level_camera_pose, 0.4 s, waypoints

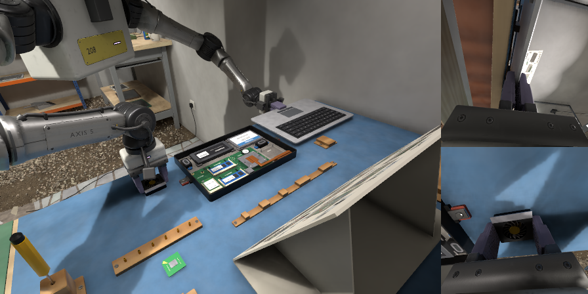R -204 387 463, 1 100 0, -82 1 -57, 55. L 219 394 876, 55 0 -83, 0 -100 0, 5. Base. Camera 406, -4 54 84, 100 7 0
R449597366501600500418501443055 L555598469555500417500400500005 B500500500

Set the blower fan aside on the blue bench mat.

R449597366500600500417500444065 L555598469556500417500400500000
